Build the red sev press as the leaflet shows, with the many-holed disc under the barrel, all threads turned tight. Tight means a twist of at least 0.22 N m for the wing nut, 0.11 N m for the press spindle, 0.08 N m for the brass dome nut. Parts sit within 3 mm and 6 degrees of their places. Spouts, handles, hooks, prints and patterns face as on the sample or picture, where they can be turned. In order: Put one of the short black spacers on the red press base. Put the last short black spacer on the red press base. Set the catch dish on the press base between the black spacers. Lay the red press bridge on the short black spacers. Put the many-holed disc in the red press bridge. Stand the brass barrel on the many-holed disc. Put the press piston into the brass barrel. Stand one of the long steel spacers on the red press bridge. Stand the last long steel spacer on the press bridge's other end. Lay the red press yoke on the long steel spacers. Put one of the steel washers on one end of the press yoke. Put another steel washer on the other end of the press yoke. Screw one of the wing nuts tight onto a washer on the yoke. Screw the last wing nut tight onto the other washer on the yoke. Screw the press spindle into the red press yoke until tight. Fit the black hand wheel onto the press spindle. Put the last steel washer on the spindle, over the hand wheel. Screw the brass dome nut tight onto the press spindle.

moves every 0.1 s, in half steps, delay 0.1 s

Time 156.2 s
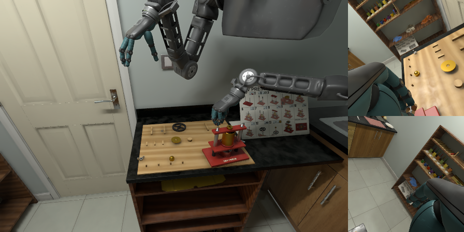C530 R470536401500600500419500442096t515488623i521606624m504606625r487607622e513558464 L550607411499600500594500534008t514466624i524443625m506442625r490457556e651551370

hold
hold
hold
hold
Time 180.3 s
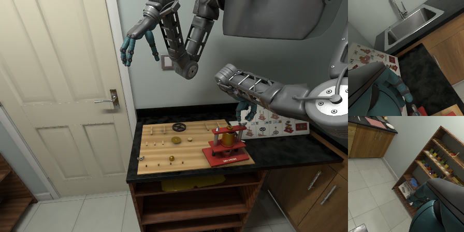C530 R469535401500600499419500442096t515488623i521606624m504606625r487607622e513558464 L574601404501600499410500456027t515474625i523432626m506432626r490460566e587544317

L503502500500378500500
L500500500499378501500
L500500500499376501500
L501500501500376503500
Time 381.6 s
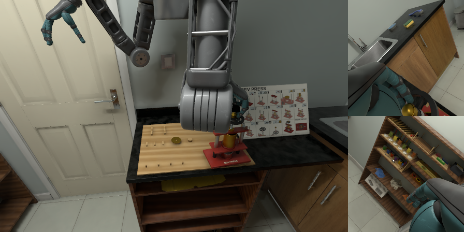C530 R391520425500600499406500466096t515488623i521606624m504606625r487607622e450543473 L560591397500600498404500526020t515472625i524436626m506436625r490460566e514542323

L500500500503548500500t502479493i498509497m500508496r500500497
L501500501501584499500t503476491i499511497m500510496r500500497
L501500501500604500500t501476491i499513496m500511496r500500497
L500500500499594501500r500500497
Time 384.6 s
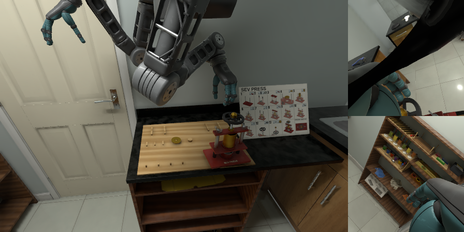C530 R391520425500600499406500466096t515488623i521606624m504606625r487607622e450543473 L541575401499600498453501588050t515486624i523421625m507420625r490459565e481538356

L483494505e484492501
L494498503
L500500500500500500500
hold
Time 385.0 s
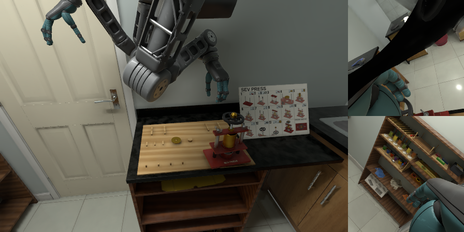C530 R391520425500600499406500466096t515488623i521606624m504606625r487607622e450543473 L538573402499600498453501588050t515486624i523421625m507420625r490459565e479537356

L500500500
hold
hold
hold
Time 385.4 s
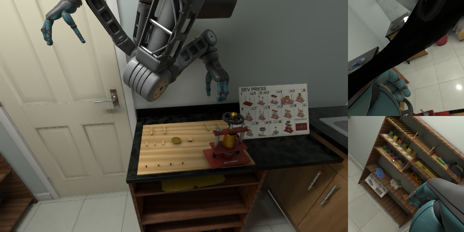C530 R391520425500600499406500466096t515488623i521606624m504606625r487607622e450543473 L538573402499600498453501588050t515486624i523421625m507420625r490459565e479537356

hold
hold
hold
hold
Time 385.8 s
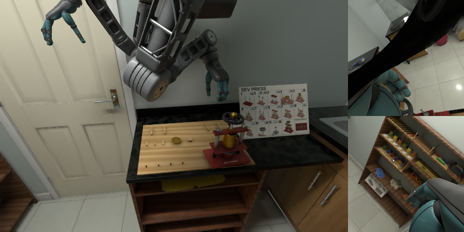C530 R391520425500600499406500466096t515488623i521606624m504606625r487607622e450543473 L538573402499600498453501588050t515486624i523421625m507420625r490459565e479537356

done
